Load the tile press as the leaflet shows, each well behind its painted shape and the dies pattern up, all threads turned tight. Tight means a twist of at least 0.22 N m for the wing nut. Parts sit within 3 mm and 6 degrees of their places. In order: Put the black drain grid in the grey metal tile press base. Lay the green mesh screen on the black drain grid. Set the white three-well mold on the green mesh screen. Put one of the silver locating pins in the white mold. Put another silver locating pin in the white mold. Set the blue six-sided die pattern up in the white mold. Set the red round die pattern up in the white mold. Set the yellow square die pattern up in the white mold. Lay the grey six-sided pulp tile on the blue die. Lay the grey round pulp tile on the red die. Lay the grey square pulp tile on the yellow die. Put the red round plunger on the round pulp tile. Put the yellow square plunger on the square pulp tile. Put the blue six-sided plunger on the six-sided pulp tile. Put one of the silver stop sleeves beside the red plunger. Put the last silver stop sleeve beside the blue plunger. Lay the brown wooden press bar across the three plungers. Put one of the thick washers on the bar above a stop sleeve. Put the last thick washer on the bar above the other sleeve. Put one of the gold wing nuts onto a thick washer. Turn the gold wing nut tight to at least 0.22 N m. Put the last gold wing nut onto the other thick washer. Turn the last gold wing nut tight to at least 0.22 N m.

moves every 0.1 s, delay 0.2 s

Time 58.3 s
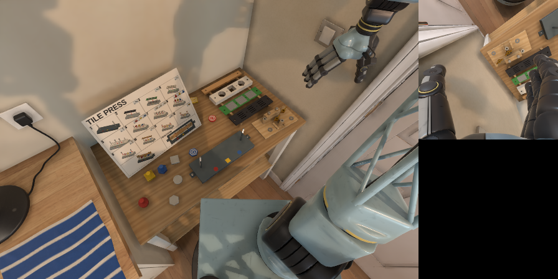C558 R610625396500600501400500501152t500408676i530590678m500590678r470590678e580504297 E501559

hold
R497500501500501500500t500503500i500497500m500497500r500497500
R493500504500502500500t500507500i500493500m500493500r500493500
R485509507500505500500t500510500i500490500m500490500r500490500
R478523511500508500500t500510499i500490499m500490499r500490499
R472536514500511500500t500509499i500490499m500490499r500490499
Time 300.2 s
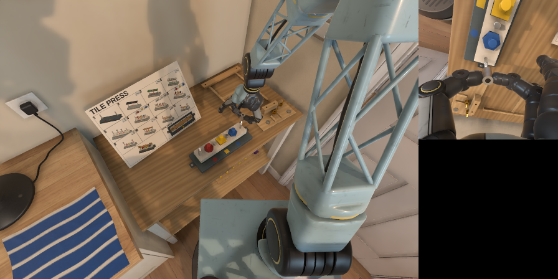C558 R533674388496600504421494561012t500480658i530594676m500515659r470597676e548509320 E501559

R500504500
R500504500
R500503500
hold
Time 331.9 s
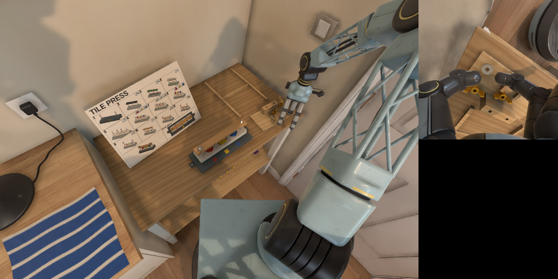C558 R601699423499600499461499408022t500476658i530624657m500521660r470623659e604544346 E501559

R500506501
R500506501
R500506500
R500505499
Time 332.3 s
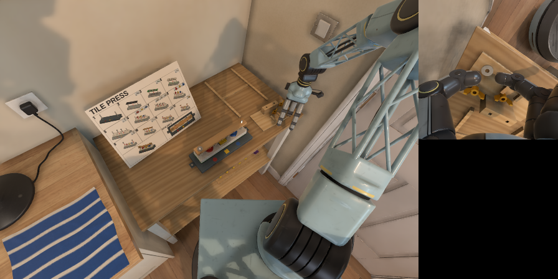C558 R601701423499600499461499408022t500476658i530624657m500521660r470623659e604545348 E501559

R500505500
R500506500
R500507500
R500506500
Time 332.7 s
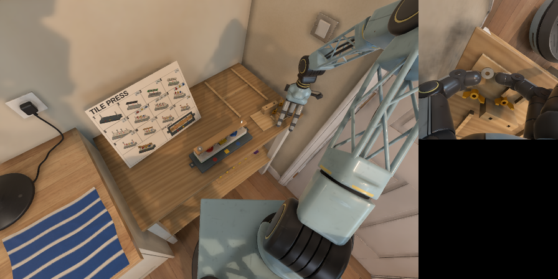C558 R601703423499600499461499408022t500476658i530624657m500521660r470623659e604546348 E501559

R500500500
Rt500500501
hold
hold
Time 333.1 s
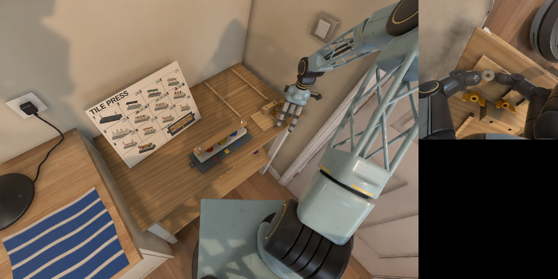C558 R601705423499600499461499408022t500476657i530624657m500522660r470623659e604547349 E501559

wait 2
Rr500502498
Rt500504500m500496500
Rt500505500m500495500
Rm500495500
Rt500504500m500495500
Rt500499500m500498499
Rt500501498i500496504m500495497r500499500
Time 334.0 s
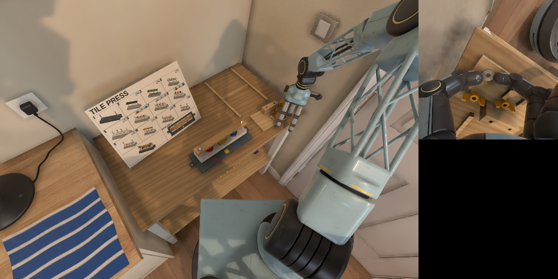C558 R601705423499600499461499408016t500479658i530624657m500518660r470622660e604547349 E501559

Ri500493506r500496504
Rt500503499i500493506m500495498r500494505
Ri500492506r500495504
Ri500492506r500495504
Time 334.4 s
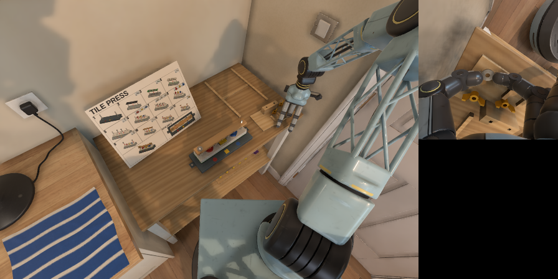C558 R601705423499600499461499408015t500479657i530622660m500517660r470618663e604547349 E501559

Ri500492506r500496503
R500498500t500504498i500492505m500493497r500497502
R500489500t500505498i500492505m500491496r500497502
R497477499500503500500i500492505r500497502
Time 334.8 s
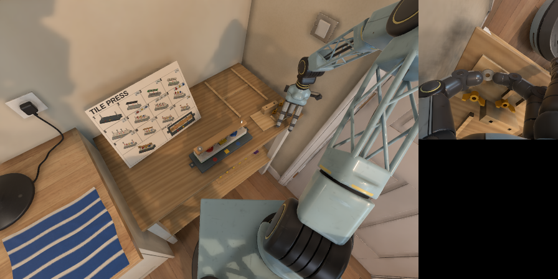C558 R601705423499600499461499408014t500479658i530612667m500517660r470613667e604547349 E501559

R488464495500510500500t500506497i500492505m500490495r500496502
R477457490500518500500i500493504r500496502
R465459484500525500500i500496502r500496502
R455466479499529500500m500491496r500494503
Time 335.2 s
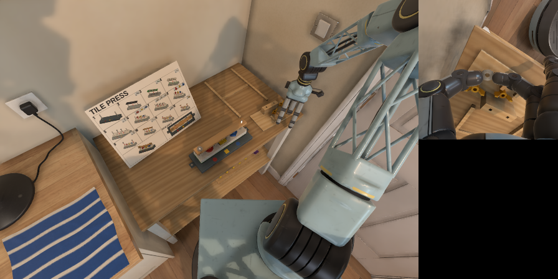C558 R598694422499600500453499412014t500479658i530601674m500517660r470608670e599537343 E501559

R449473476499530500500i500498501r500493504
R447476476499527500500
R446479475499520500500i500498501r500495503
R445482474499513500500
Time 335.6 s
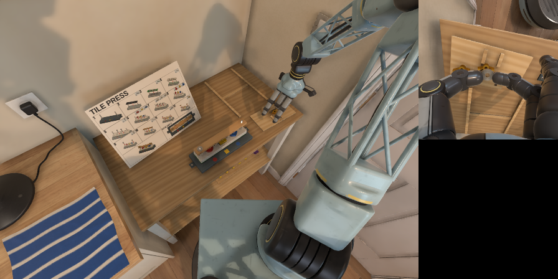C558 R583682414499600500425499433014t500479658i530598675m500517660r470602673e587527337 E501559

R444485474
R444487474
R444489475
R446491476
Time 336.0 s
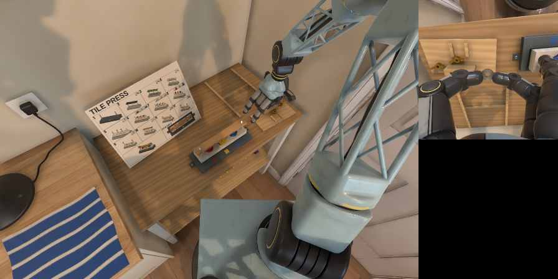C558 R561675403500600500413500451014t500479658i530597676m500517660r470597676e571517330 E501559

R451495478
R460501481
R475508488
R487512494
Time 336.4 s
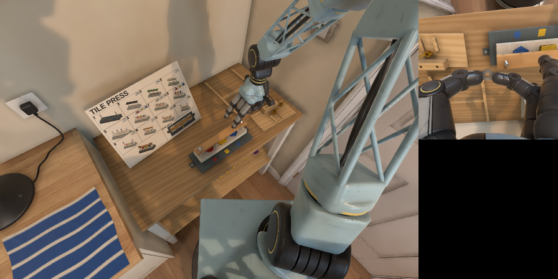C558 R537671392500600500413500450014t500479658i530597676m500517660r470597676e559511324 E501559

R496509498
hold
hold
hold
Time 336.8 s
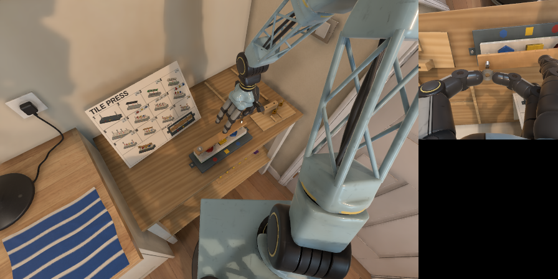C558 R532675390499600499413499450014t500479658i530597676m500517660r470597676e557513325 E501559

hold
R501501499
R502502498
R503503496
